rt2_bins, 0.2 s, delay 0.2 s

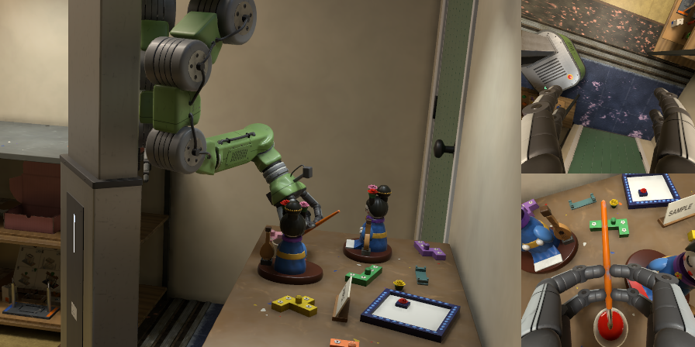R 320 -272 876, 30 -57 -77, -88 -47 0, 4, tips 18 -11 129, 18 10 129, -18 10 129, -18 -10 129. L 173 458 861, 0 0 -100, 42 91 0, 126, tips 18 74 147, 18 -74 147, -18 -74 147, -18 74 147. Base. Camera -588 -1533 1385, 50 83 -23, 86 -50 6

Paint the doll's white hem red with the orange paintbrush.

0 128 128 128 128 128 128 255 128 128 128 128 128 128 128 128 128 128 128 128 128 128 128 128 128 128 0 128 128 128 128 128 128 128 128 128 128 128 128 128 128 128
